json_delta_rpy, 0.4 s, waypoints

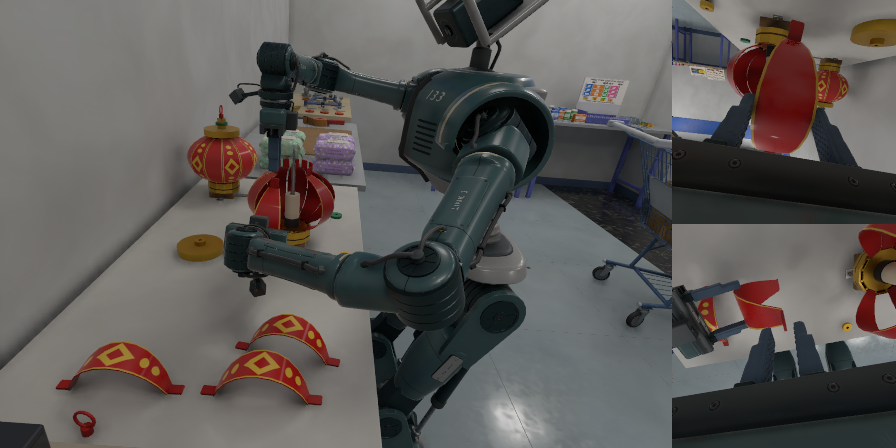R 437 36 1073, 1 0 -100, 0 -100 0, 22. L 446 114 943, 0 -95 -32, 100 -2 8, 61. Base. Camera 322 871 1319, -3 -91 -41, -100 0 8

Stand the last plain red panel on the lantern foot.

{"right": {"position": {"x": -0.3, "y": -0.1, "z": -0.2}, "rotation": {"roll": 0.0, "pitch": 0.0, "yaw": -0.2}}, "left": {"position": {"x": -7.7, "y": -4.9, "z": 3.0}, "rotation": {"roll": -3.5, "pitch": 4.3, "yaw": 0.9}, "grip": 0.52}, "base": {"forward": 0.0, "left": -0.1, "turn_left": 0.0}}
